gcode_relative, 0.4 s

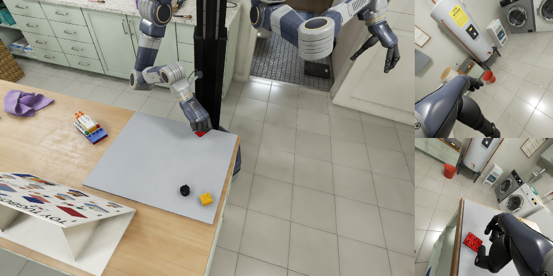R 398 -24 40, 2 2 -100, 67 75 3, 15, tips 17 26 107, 17 68 107, 6 43 75, -10 40 66, -21 39 59. L 242 590 260, 0 0 -100, -62 -78 0, 96, tips 15 12 123, 21 -106 124, 4 -106 125, -13 -107 122, -28 -104 102. Base. Camera 1008 10 702, -65 0 -76, -3 100 2

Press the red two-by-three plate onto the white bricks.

T1 G91 G1 X0.1 Y-0.3 Z-11.5
